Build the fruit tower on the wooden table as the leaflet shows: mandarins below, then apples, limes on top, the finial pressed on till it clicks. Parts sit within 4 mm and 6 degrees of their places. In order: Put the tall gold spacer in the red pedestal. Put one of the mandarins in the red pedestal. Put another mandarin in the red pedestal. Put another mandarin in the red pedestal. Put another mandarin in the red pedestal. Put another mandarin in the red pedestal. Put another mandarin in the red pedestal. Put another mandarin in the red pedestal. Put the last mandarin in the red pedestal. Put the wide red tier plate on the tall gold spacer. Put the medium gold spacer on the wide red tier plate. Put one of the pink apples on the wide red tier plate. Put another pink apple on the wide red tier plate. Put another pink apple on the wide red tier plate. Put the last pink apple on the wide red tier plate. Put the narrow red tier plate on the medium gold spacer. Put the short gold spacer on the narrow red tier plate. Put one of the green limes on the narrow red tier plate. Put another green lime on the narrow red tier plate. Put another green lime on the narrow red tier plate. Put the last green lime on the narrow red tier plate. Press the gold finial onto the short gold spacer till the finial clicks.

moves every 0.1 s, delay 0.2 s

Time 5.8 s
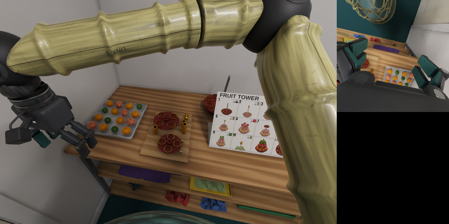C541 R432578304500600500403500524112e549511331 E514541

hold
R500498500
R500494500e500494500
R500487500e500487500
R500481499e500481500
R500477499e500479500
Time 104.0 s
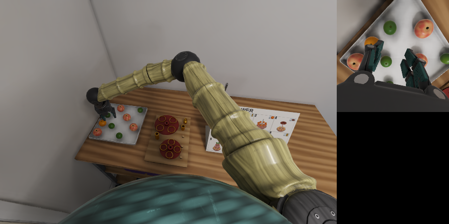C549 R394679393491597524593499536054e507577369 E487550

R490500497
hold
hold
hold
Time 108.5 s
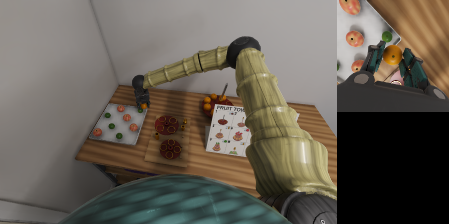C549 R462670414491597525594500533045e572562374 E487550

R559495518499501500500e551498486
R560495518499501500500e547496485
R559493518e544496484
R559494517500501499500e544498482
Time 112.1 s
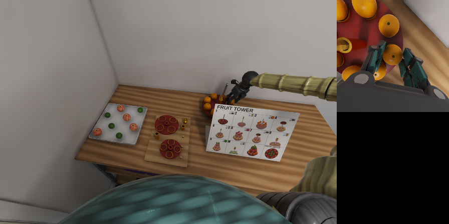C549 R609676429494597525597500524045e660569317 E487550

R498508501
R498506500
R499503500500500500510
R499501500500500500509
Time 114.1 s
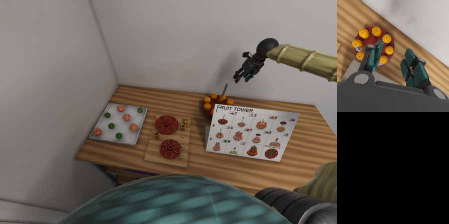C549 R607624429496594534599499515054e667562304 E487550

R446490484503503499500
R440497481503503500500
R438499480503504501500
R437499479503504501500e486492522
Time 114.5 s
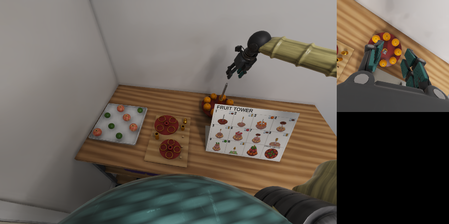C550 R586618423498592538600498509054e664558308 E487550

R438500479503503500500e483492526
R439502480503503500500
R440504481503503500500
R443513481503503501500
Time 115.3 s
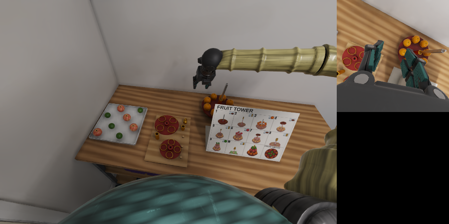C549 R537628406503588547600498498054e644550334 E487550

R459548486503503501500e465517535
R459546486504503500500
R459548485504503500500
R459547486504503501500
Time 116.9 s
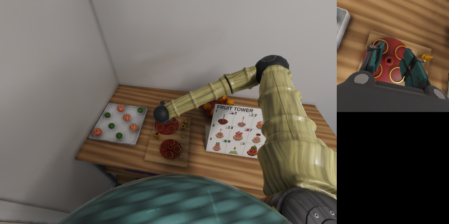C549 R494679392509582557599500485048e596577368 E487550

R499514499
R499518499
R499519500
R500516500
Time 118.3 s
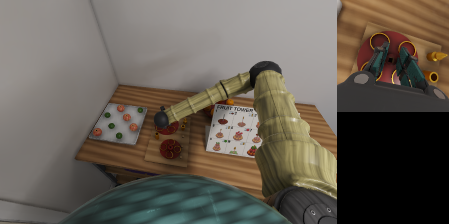C549 R494690392509582556599500485028e593583369 E487550

R502478501
R505469502
R513462505
R522458508
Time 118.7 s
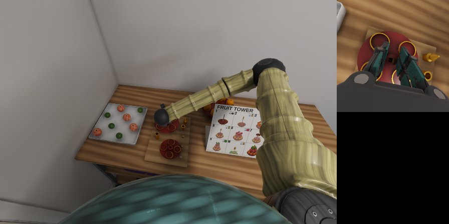C549 R495681392508582557599500485028e596578368 E487550

R529455510
R533452512
R534452513
R534451513
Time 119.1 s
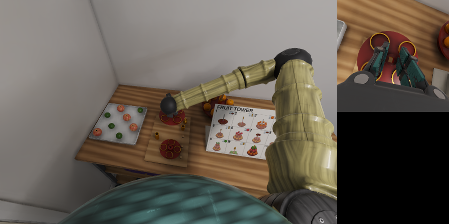C549 R507662396508582557599500485028e611565361 E487550

R534452512e539479472
R534453513e537482471
R534452514e535483470
R533453513
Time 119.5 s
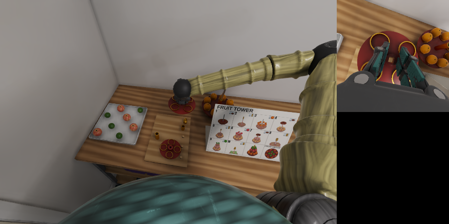C549 R522642402508582557599500485028e629555349 E487550

R534453512
R536456513
R540467515
R544481516
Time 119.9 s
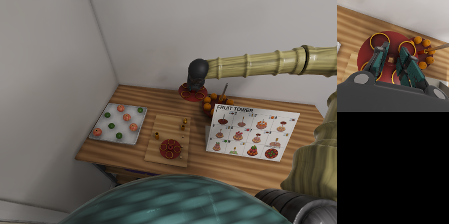C549 R537622407508582557599500485028e643549335 E487550

R550495519
R554504520
R556508520e524519470
R554508519e522518471
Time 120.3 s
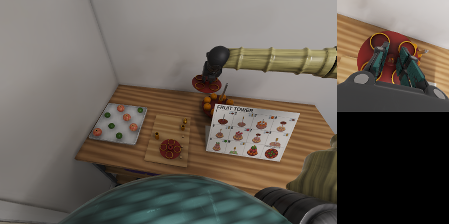C550 R558618416508582556599500485028e655553321 E487550

R552508518e518515474
R548507517e515512477
R537505513e510510484
R524503508
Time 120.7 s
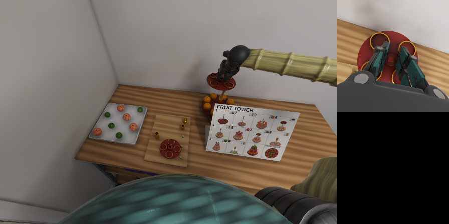C549 R581622424508582556599500485028e663559310 E487550

R510501503
hold
hold
hold
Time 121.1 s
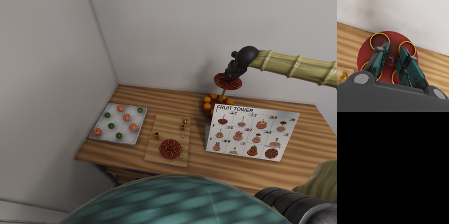C550 R587623426509582557599500485028e665561307 E487550

hold
hold
hold
R498498499
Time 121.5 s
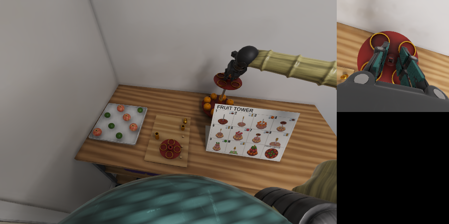C550 R587623426509582557599500485028e665561307 E487550

hold
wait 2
R500501500
R502504499
R502506499
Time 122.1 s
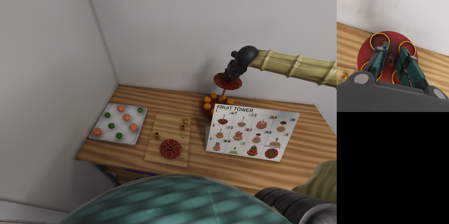C550 R587623426509582557599500485028e665561307 E487550

R501508499
R500509499
R500508499
R500506499
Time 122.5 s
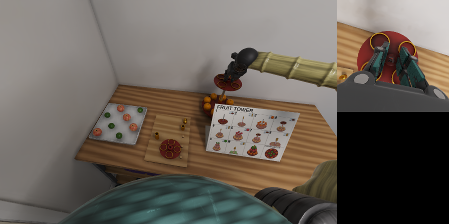C549 R588626426509582557599500485028e665562307 E487550

R499504499
hold
hold
hold
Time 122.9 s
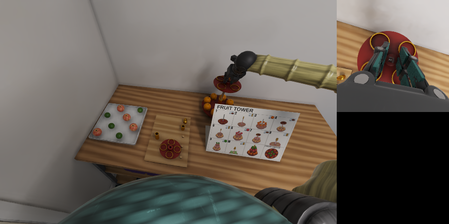C549 R588629426509582557599500485028e665562307 E487550

R500502499
R500507500
R499516500
R499523500
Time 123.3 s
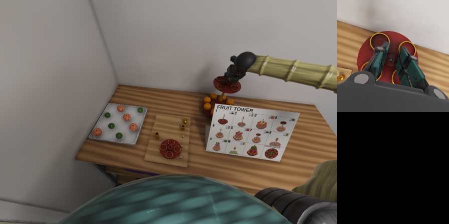C549 R588630426509582557599500485028e665562307 E487550

R499527499
R499529499
R500530499
R500530499
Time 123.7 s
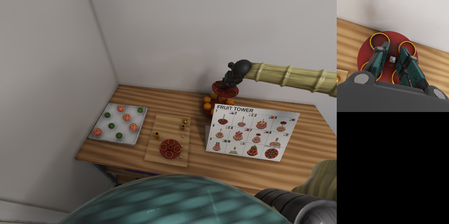C549 R588642426509582557599500485028e664564310 E487550

R499529499
R499528498
R499523499
R500519499
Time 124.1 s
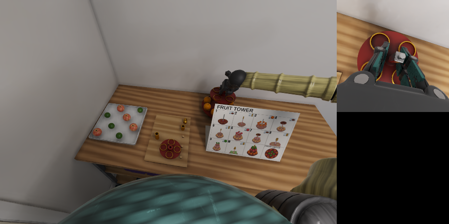C550 R588655426509582557599500485028e662566313 E487550

R500511499
R499505499500500500520
R499502499
hold
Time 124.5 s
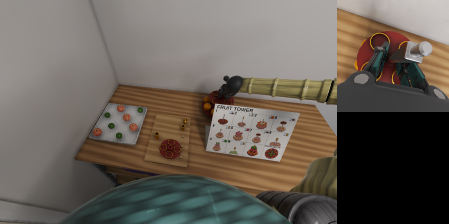C550 R588661426508582557599500485028e661567314 E487550

hold
R500498500
R499495497
R498491494
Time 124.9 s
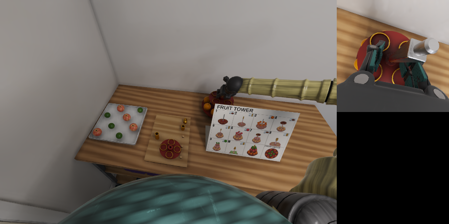C550 R588661426509582557599500485048e661567314 E487550

R497486488
R496482481
R491482475499501500500
R483485472497501501500
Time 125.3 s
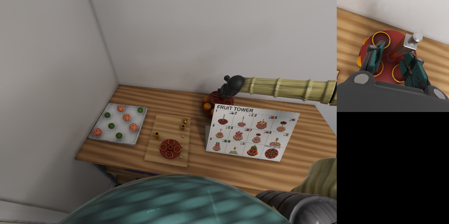C550 R587656421509582557599500485048e664566310 E487550

R468491474493500501500e496498507
R456496477489500501500
R446499480486500502500
R442499482485500502500
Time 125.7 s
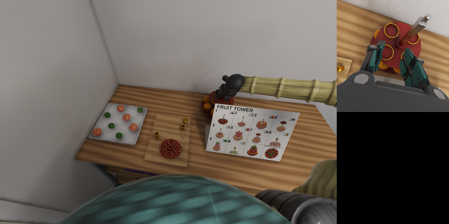C549 R575651410508587549599500484048e662565312 E487550

R441500481485500502500
R441501481485500502500e464489544
R441503480485500503500e464493541
R443505479485500503500e462494539
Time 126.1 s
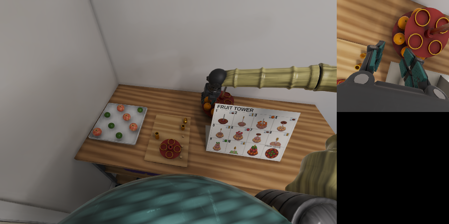C549 R551651402505595530599500484048e649559331 E487550

R444509476485500503500e460496537
R446512474485500503500e461500534
R448515472488500502500e463506531
R448516471491499502500
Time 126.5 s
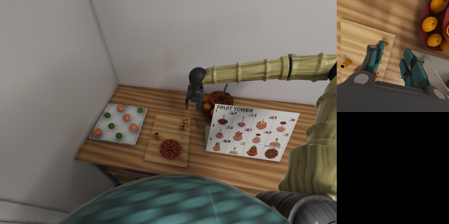C550 R528655392502600509599500484048e633557346 E487550

R449518471
R448517471498500501500
R448516471e458509525
R449516472e455512524
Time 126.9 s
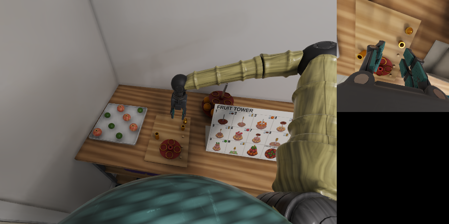C550 R506662379500600501599500485048e615560358 E487550

R452516473e454511522
R456514475e456509519
R466512480e467510513
R478507487
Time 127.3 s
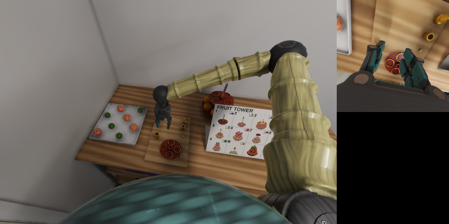C550 R486670368501600500599499484048e596565368 E487550

R490504494
hold
hold
hold
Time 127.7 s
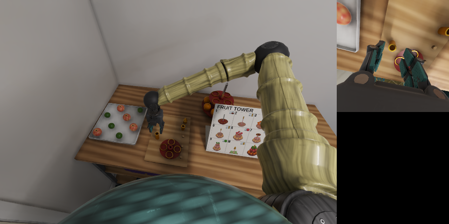C549 R480671364500600500599500484048e590566370 E487550

R499504500
R499511500
R499519500
R499525501
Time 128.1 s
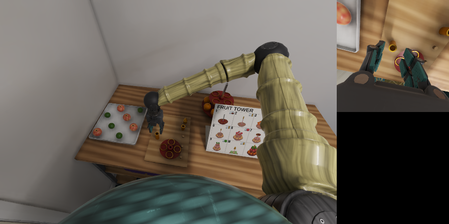C549 R479673365500600500599500484048e589567370 E487550

R499526500
R500522500500500500500
R500515500
R500508499500500500460
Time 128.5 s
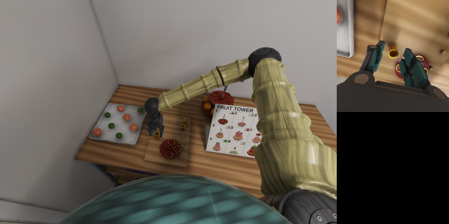C550 R479683365500600500599500484048e587572371 E487550

R500503500500500500460
R500500500500500500460
R499500500500500500470
R499500500
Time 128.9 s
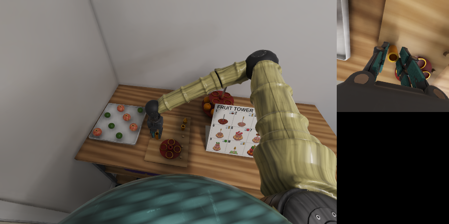C549 R479686365500600500599500484022e586574371 E487550

hold
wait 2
R500499500
R500495500
R500489500e505497500
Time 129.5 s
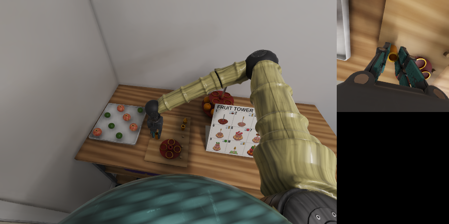C549 R479686365500600500599500484022e586574371 E487550

R503480501
R508473503
R519470509
R531471516
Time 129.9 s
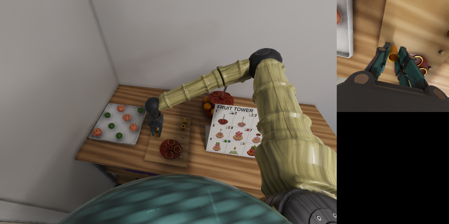C549 R481678365500600500599500484022e590570370 E487550

R542473520
R547474523e547486478
R548474524e549489475
R549474524
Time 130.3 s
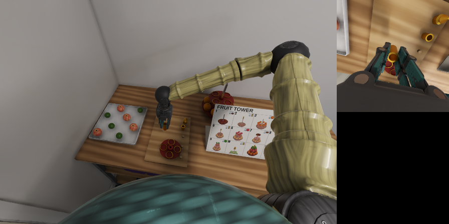C549 R497666374500600500599500485022e608562363 E487550

R549474524
R548474524
R548474524
R549474524e535496471
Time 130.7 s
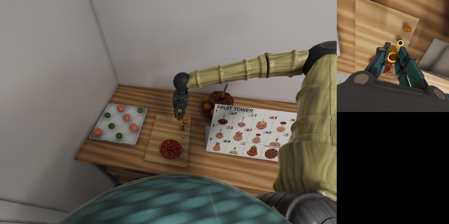C549 R518655384500600500599500485022e627557351 E487550

R548474524e532499472
R548474524
R548473525
R548475523
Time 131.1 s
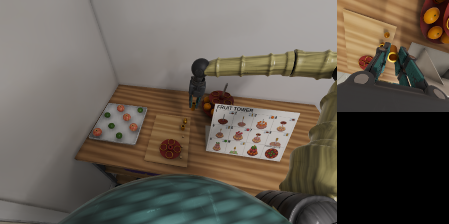C550 R539643395500600500599500485022e641555338 E487550

R548474524
R548474524
R548474524
R548474524e514503483
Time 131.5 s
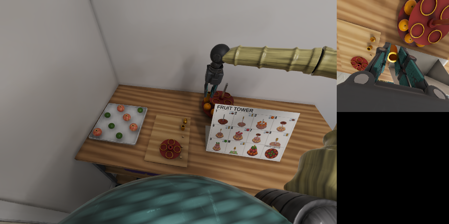C549 R560633405500600500599500485022e650554328 E487550

R546475523
R542477521
R531482516
R520488510
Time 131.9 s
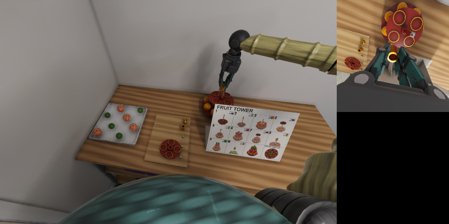C549 R581622415499600500599500485022e655555321 E487550

R508495505
R502498502
R499499500
hold
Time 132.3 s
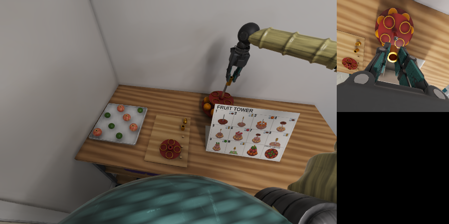C549 R587619418500600500599500484022e656554320 E487550

hold
hold
R499500504
R500501509
R502502513
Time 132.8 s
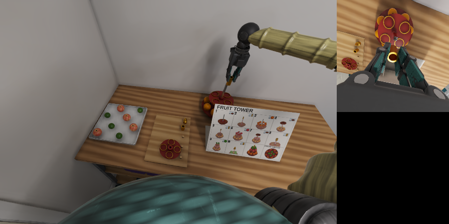C549 R586619419500600500599500485022e656554321 E487550

R503504515
R502506511
R500507506
R500508502
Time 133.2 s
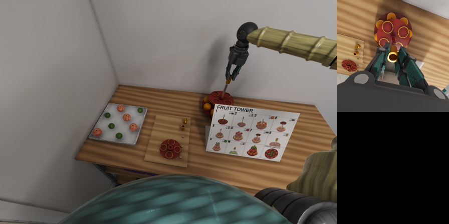C550 R588621424500600500599500485022e653554324 E487550

R500507500
R499505499
R499503499
R499502499
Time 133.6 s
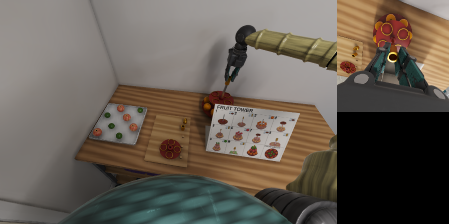C550 R588624425500600500599500485022e653554325 E487550

hold
hold
hold
R499503500
R499508500
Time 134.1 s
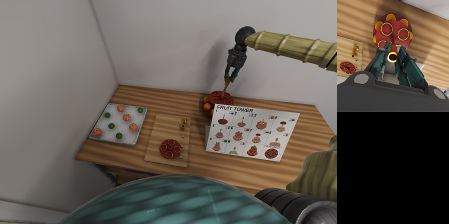C550 R588625425500600500599500485022e653554325 E487550

R500516499
R500523499
R499528500
R499530500
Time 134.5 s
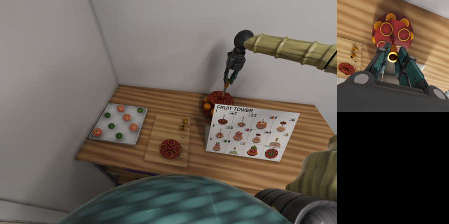C549 R588632425500600500599500484022e653556325 E487550

R499531499e499510503
R499529499e499511503
R500525499
R499519499
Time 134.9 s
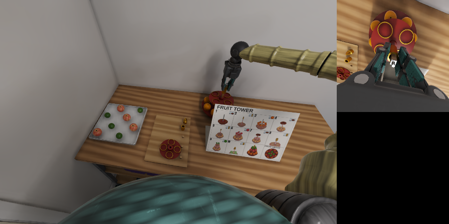C549 R588645425500600500599500484022e652560327 E487550

R499511499
R499505499500500500525
hold
R499500500
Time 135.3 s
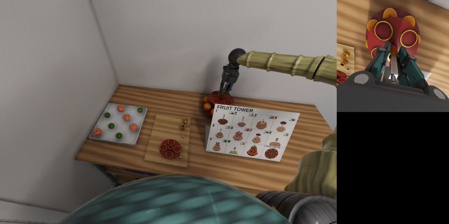C550 R588651425500600500599500484025e651561328 E487550

hold
R499498500
R499492499
R499483499
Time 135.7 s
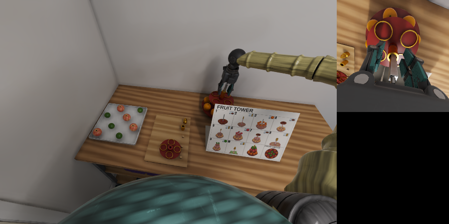C550 R588651425500600500599500484047e651561328 E487550

R499470500
R498459500
R494454498500501500500
R488456496500502499500
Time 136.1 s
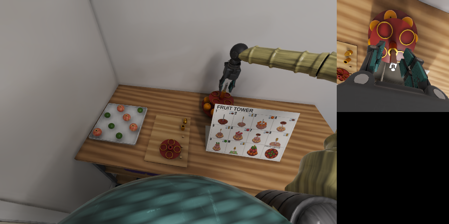C550 R587639425500600500599500484047e652558326 E487550

R474462493501504499500e496490503
R458471489502506499500
R447483485502507498500
R442493484502508498503
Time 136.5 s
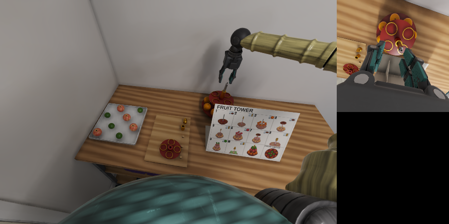C549 R577624422501600502598500479047e651553327 E487550

R442506484502508498500
R443516484502508499500e477498524
R443523484502508499500
R443526484502509499500
